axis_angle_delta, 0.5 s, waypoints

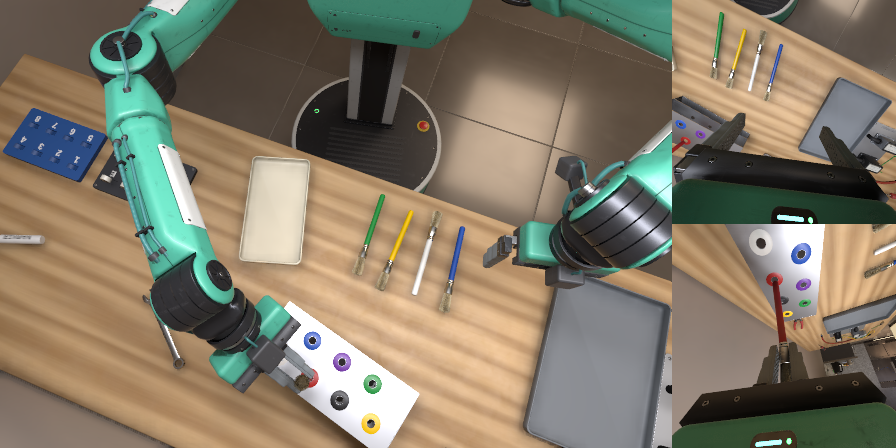R 849 -39 239, 38 62 -69, -86 52 0, 15. L 645 268 272, 0 0 -100, 0 100 0, 110. Camera 819 7 884, -30 -4 -95, -16 99 0

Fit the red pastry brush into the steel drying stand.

right position: 0.0 0.0 -1.2; rotation: -0.50 0.87 0.02 0.1; gripper: 0.0
left position: 0.0 0.0 0.0; rotation: 0.35 -0.94 0.04 0.1
